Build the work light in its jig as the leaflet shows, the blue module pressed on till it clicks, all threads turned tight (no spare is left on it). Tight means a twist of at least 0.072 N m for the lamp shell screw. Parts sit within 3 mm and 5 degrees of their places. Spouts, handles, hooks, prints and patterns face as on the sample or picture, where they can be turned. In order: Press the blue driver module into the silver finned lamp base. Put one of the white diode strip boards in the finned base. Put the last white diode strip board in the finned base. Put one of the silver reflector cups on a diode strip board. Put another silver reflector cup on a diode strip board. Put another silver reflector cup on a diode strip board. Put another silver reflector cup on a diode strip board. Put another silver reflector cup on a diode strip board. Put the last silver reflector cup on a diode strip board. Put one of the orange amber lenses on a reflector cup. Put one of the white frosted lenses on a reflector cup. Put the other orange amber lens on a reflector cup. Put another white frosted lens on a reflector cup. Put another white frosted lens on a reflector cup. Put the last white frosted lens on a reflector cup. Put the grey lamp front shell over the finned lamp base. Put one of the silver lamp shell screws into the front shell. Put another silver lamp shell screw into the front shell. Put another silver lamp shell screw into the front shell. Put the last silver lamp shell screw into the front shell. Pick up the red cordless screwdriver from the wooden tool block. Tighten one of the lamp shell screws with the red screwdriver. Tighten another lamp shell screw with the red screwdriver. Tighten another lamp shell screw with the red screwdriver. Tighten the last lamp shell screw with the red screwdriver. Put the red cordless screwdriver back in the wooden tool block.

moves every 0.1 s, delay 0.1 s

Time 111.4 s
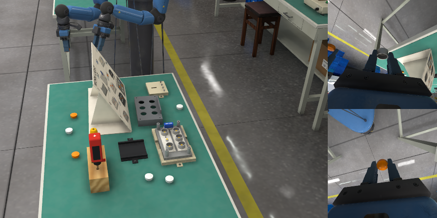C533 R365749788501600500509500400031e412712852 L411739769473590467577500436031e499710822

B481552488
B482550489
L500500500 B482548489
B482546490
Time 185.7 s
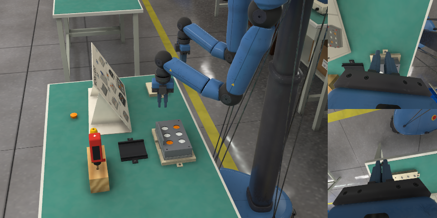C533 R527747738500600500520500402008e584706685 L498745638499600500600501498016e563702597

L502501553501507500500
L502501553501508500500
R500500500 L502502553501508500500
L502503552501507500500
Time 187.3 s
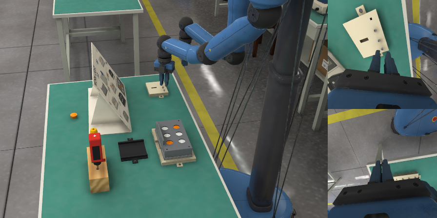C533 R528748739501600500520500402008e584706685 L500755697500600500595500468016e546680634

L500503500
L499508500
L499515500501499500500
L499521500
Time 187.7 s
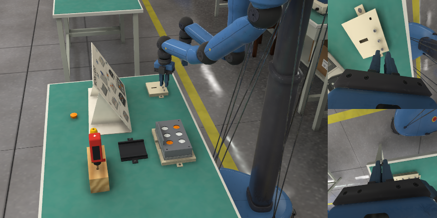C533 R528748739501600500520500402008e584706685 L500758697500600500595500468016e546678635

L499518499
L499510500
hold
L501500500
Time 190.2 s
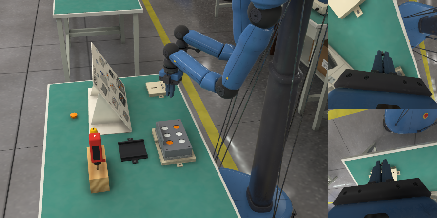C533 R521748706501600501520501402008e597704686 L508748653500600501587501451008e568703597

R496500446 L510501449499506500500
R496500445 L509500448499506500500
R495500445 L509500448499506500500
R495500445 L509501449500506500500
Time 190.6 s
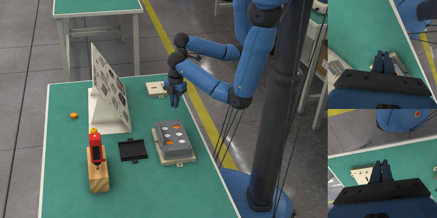C533 R519748682500600501520501402008e596704693 L513748630500600501583501444008e580706585

R495500445 L510501449500506500500
R495500445 L510500449499506500500
R495500445 L509500448499506500500
R495500445 L509501448499506500500
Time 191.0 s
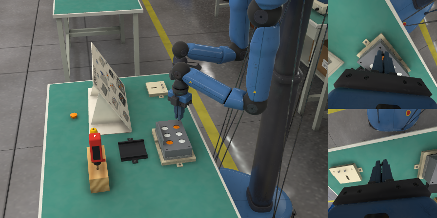C533 R517748658500600501520501402008e585706693 L518748607500600501577501436008e593706580

R495499444 L509501448499506500500
R495499445 L509501449499506500500
R495500447 L508501452499505500500
R496500451 L507500456499505500500
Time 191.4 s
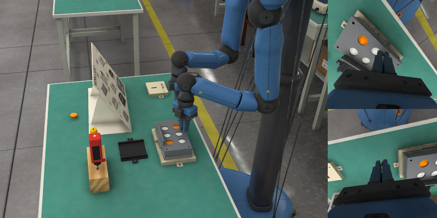C533 R516748634500600501520501402008e573706684 L522748585500600501571501429008e601704583

R496499460 L506500465499504500500
R497499470 L504500475
R498500482 L502500485499501500500
R499500492 L500500493
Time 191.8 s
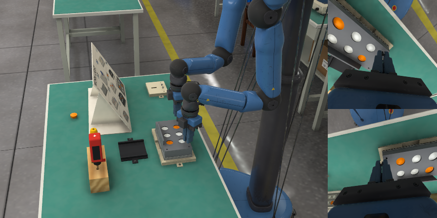C533 R514748617500600500520500402008e566704676 L525748571500600501567501426008e602704586

R499499497
L500500500
L500500500
hold
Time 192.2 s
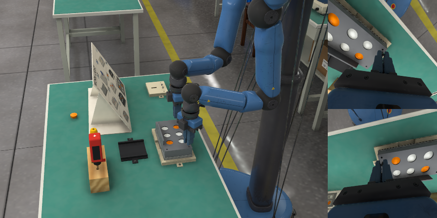C533 R514748616500600500520500402008e566704675 L525748570500600500567500426008e602704586

hold
R504500502
R507501502
R506505502
R503508501
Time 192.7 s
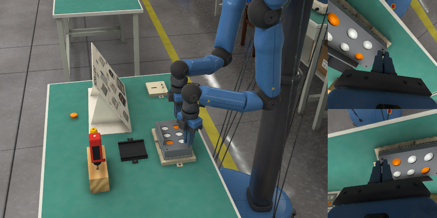C533 R516749617500600500520500402008e567704676 L525748570500600501567500426008e601704586

R501507500
R500505500
hold
hold
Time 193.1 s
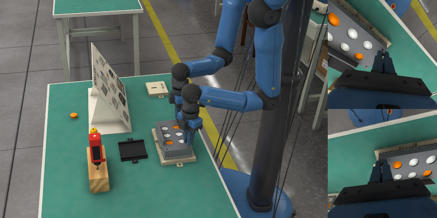C533 R516751617500600500520500402008e568704677 L525748570500600501567500426008e601704586

hold
hold
R500500500
R500502500
R500503500
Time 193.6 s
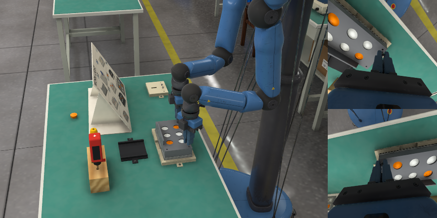C533 R516752617500600500520500402008e568704677 L525748570500600501567500426008e601704586

R500502500
hold
hold
R500503500
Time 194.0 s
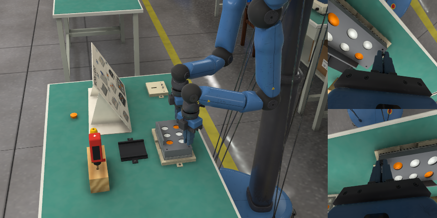C533 R516752617500600500520500402008e568704677 L525748570500600501567500426008e601704586

R500505500500500501510
R500503501500500501509
R500501501500500500500
R500500500
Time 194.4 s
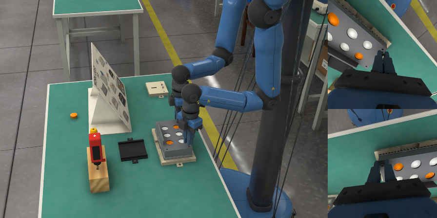C533 R516754617500600500520500402018e568704677 L525748570500600501567500426008e601704586

hold
R500494500
R500488501
R499485505
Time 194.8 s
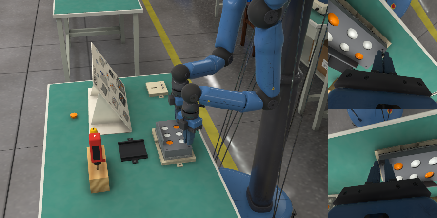C533 R516751617500600500520500402017e568704677 L525748570500600501567500426008e601704586

R497486513
R495488526
R493490537
R492493543
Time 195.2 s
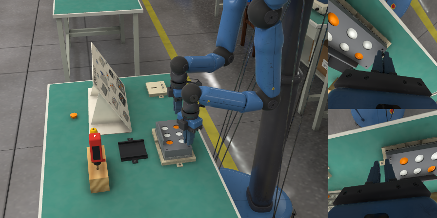C533 R514746628500600500520500402017e571705682 L525748570500600501567501426008e601704586

R491496545
R490498545
R491500545
R491501547
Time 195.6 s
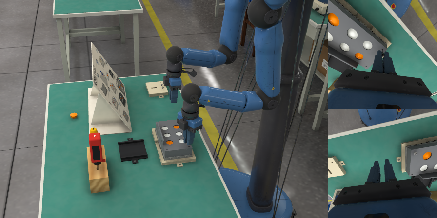C533 R510745648500600499520499402017e576706688 L525748570500600501567500426008e601704586

R490501549
R490501550
R490502550
R489503550
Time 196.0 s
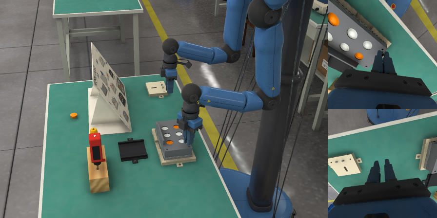C533 R505745670500600499520499402017e580706690 L525748570500600501567500426008e601704586

R489504550
R490505549
R490507548
R490510545
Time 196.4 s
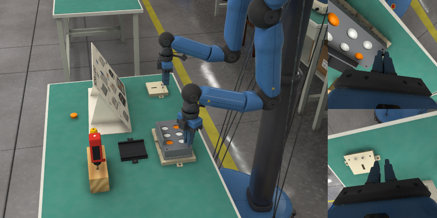C533 R501747691500600499520499402017e579706690 L525748570500600501567501426008e601704586

R491512540
R493514529
R496514518
R498510509
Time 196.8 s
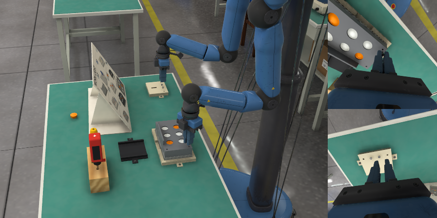C533 R498753705500600499520499402017e576706691 L525748570500600501567500426008e601704586

R499505502
R499502500
hold
hold
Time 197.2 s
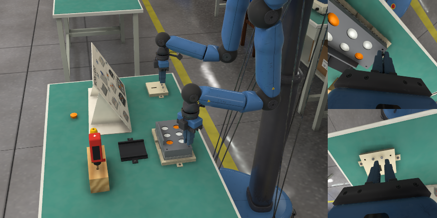C533 R498755705500600500520500402017e576706691 L525748570500600501567500426008e601704586

L501503501499501500500
L501506502
L501507502
L501506500
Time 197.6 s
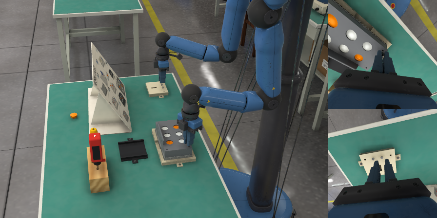C533 R498755705500600500520500402017e576706691 L525750571500600500566500425008e602704586

L501504500
hold
L500500500
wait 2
L500502500
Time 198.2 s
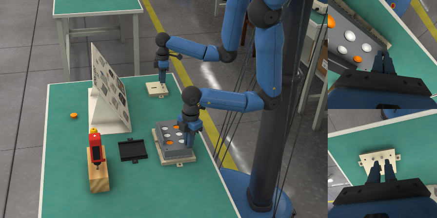C533 R498755705500600500520500402017e576706691 L525751570500600500566500425008e603704586

L500503500
L500502500
L500501500
hold
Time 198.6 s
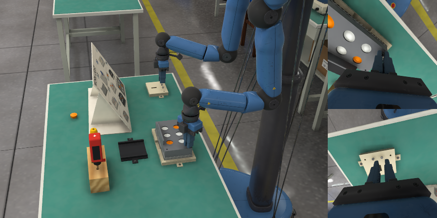C533 R498755705500600500520500402017e576706691 L525752570500600500566500425008e603704586

hold
R501503500
R502508501
R503517502
R503522501 L500500500
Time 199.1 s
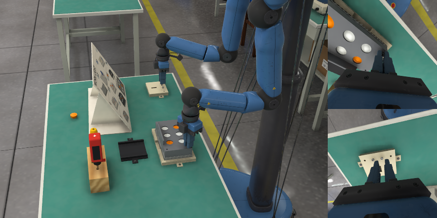C533 R498758705500600500520500402017e577706690 L525752570500600500566500425008e603704586

R502518500 L500502500
R500510500501500500500 L500505500
R500504500
R500501500
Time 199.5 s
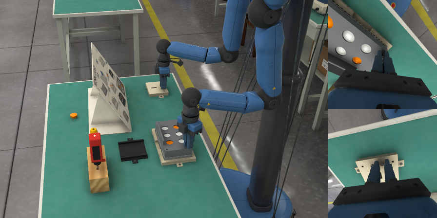C533 R499764706500600501520501402017e578706690 L525754571500600500566500425008e603704586

hold
R500500500500500500483 L500500500500500500510
hold
R500499500
hold
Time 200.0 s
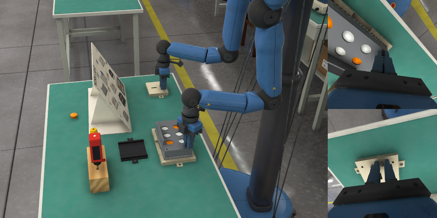C533 R499765706500600501520501402008e578706690 L525754571500600500566500425008e603704586

hold
hold
R500499500
R500492500 L500495500
R500484500 L499489500
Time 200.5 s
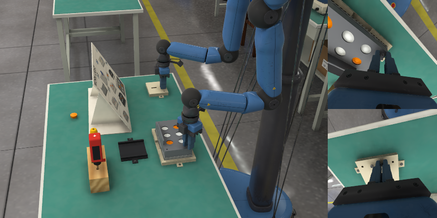C533 R499763706500600501520501402008e578706690 L525753571500600500566500425018e603704586

R500478496 L489489500500502500500
R499475490 L477491499500504500540
R498476477 L464489499500507500540
R497479465 L455487499500510500540
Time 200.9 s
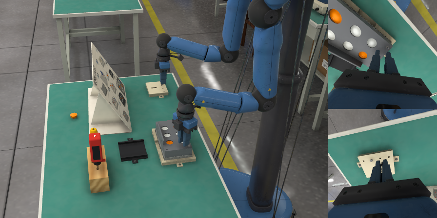C533 R499753700500600501520501402008e577706690 L515748570500600500562500421018e592706584

R496485458 L452486498500512500540
R496491454 L452486498500512500536
R496495453 L452485498500512500500
R496498452 L452484498500513500500
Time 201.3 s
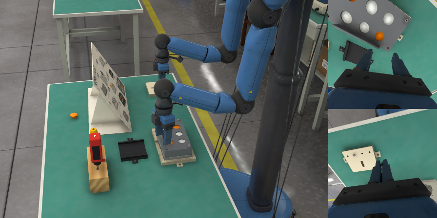C533 R497748681500600501520501402008e575706689 L494742569500600500546500411058e570705580

R496500450 L452484497500513500500
R496501448 L451484496500512501500
R496501448 L451482495500512501500
R496501447 L451479493500512500500
